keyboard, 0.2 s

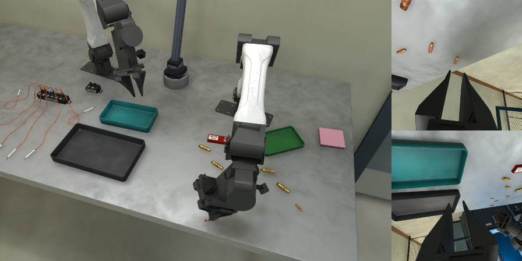R -184 636 762, 15 86 -49, 99 -14 6, 22. L 43 723 390, -56 82 -12, 20 -1 -98, 22. Camera 763, 0 73 69, 100 0 0

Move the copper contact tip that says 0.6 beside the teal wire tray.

-
